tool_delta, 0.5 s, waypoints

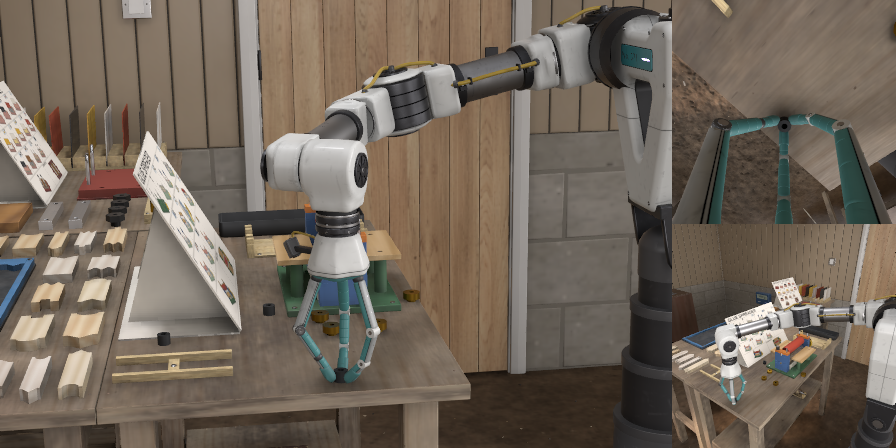R -7 575 1469, 0 100 0, 92 0 39, 14, tips 0 -14 198, 12 7 199, -11 6 199. Base. Camera 588, -1 24 97, 100 2 0

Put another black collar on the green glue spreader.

R524512439500500485486t500507497i489494495m512494495 B500500500
